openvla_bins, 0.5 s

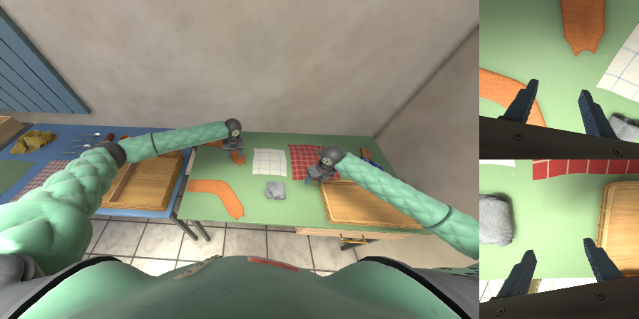R 377 113 814, 0 61 79, 99 -11 8, 65. L -32 -23 921, 1 61 79, 100 -8 5, 56. Base. Head 0 52. Camera 1667, 0 -61 -79

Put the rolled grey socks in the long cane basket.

100 131 135 128 128 129 185 77 96 158 128 131 134 129 128 128 128 128 128
